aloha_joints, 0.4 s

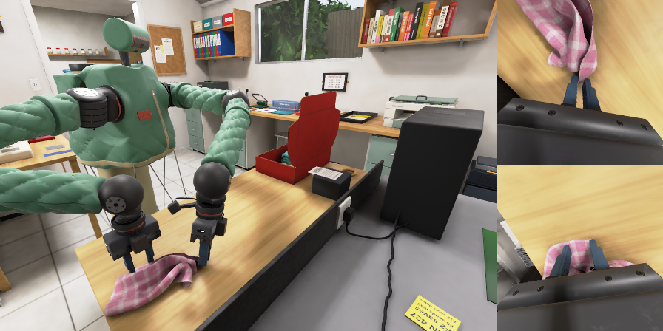R joints 69 86 -82 119 -98 79 55, 576 -547 13, 0 0 -100, 36 93 0, 36. L joints 90 -18 -104 58 105 -67 -92, 720 -477 26, -8 -22 -97, -26 95 -19, 11. Torso joints 577. Base. Camera 1003 -838 468, -36 85 -39, 92 38 -2
[1.570, -0.316, -1.817, 1.019, 1.841, -1.163, -1.604, 0.10, 1.210, 1.505, -1.435, 2.078, -1.710, 1.386, 0.958, 0.33, 0.577, 0.000, 0.000, 0.000]

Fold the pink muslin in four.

[1.568, -0.314, -1.814, 1.021, 1.842, -1.161, -1.606, 0.06, 1.209, 1.503, -1.436, 2.076, -1.710, 1.383, 0.958, 0.27, 0.577, 0.000, 0.000, 0.000]
